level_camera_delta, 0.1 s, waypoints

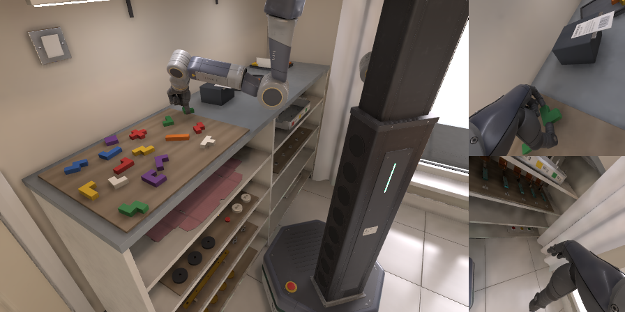R 632 702 1001, 0 100 -1, -22 1 97, 96, tips 15 -12 123, 21 106 124, 4 106 125, -13 107 122, -28 104 102. L -204 420 943, 0 100 0, 37 0 -93, 21, tips 17 -22 106, 17 -71 108, 6 -43 67, -10 -40 59, -21 -40 54. Base. Camera 1327, -2 56 83, 100 4 0

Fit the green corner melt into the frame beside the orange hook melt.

R500500499501501500500t500500500 L500498500500500500486t500493498i501508497m500500497r500499498l500499498 B500500500
